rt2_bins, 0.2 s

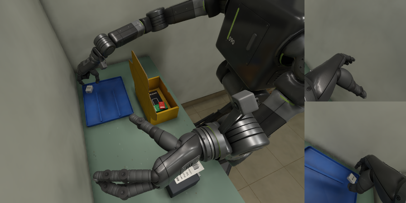R 655 -205 104, 7 -5 -100, 100 7 7, 35, tips 15 13 124, 15 81 125, 6 43 74, -10 40 66, -21 39 60. L 490 308 407, 84 -54 -6, -54 -84 0, 96, tips 15 12 123, 21 -106 124, 4 -106 125, -13 -107 122, -28 -104 102. Base. Camera 457 438 676, -12 -62 -77, -98 19 0

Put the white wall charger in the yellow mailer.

0 141 108 106 135 138 105 164 128 128 128 128 128 128 128 128 128 128 128 128 128 128 128 128 128 128 128 128 128 0 128 128 128 128 128 128 128 128 128 128 128 128 128 128 128 128 128 128
